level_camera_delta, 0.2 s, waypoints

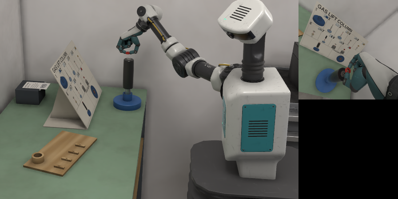R -66 637 1932, 1 100 -1, -98 1 19, 6, tips 18 32 106, 18 61 108, 6 45 63, -10 42 56, -22 42 51. Base. Camera 1692, 2 41 91, 100 -5 0

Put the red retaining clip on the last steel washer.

R505502511501501501494t500505497i501493497m500500500r500500500l500500500 B500500500
